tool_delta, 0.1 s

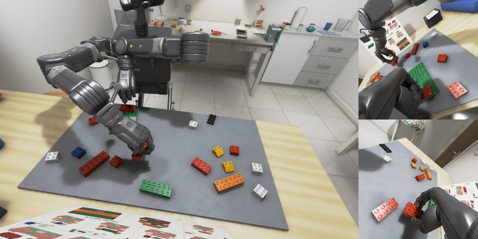R -107 451 343, 0 100 0, 98 0 -21, 27, tips 15 25 124, 23 67 125, 7 67 125, -10 43 56, -22 41 51. L -219 459 608, 0 100 0, -2 0 100, 0, tips 21 -44 81, 17 -48 124, 6 -43 75, -10 -40 66, -22 -39 60. Base. Camera 525, 4 68 74, 100 -5 0

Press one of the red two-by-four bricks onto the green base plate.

R500500501500500500485t501510498i500495499m500496499r500500500l500500500 L480497505500500500500t500500500i500500500m500500500r500500500l500500500 B500500500
